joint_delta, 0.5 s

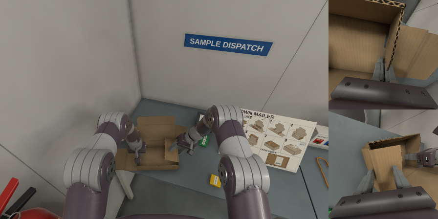R joints -4 62 9 83 55 41 -47, 501 -40 95, -4 54 -84, -5 84 54, 53. L joints -2 55 34 69 2 14 2, 514 173 17, 14 -1 -99, -4 100 -2, 7. Torso joints 773. Base. Camera 22 3 873, 72 3 -69, 4 -100 0

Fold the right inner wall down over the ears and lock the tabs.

R434506470511298400733489 L496515499491490498508499 B500500500
